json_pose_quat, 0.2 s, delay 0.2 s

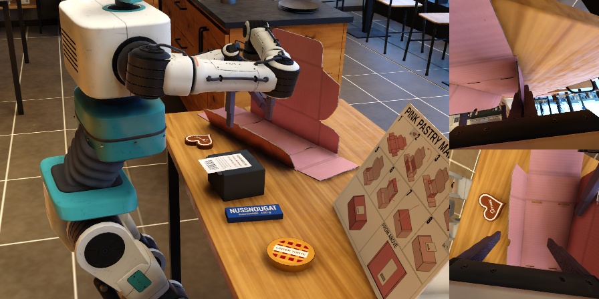R 436 36 878, -5 0 -100, 99 13 -5, 128. L 571 153 837, 16 -84 -53, 98 20 -1, 3. Base. Camera -294 -1344 1511, 39 82 -43, 91 -42 1
{"right": {"position": [0.436, 0.036, 0.878], "rotation": [0.016, -0.658, -0.752, 0.016], "gripper": 0.128}, "left": {"position": [0.571, 0.153, 0.837], "rotation": [0.375, 0.552, 0.676, -0.311], "gripper": 0.003}, "base": [0.000, 0.000, 0.000]}

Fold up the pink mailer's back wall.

{"right": {"position": [0.439, 0.015, 0.909], "rotation": [0.016, -0.658, -0.753, 0.019]}, "left": {"position": [0.571, 0.153, 0.836], "rotation": [0.373, 0.555, 0.677, -0.307], "gripper": 0.000}}
